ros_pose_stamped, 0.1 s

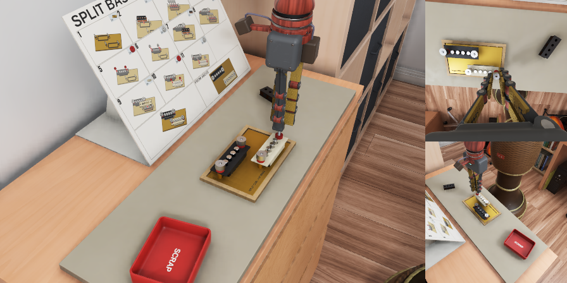R 583 133 863, -1 0 -100, -8 -100 0, 15. Camera 481 785 1335, 26 -73 -63, -94 -34 0
pose: {position: {x: 0.5833, y: 0.1327, z: 0.8627}, orientation: {x: -0.999, y: 0.038, z: 0.007, w: 0.002}}
gripper: {position: 0.0149}

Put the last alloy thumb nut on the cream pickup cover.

pose: {position: {x: 0.5826, y: 0.1325, z: 0.8549}, orientation: {x: -0.999, y: 0.038, z: 0.006, w: 0.002}}
gripper: {position: 0.0086}
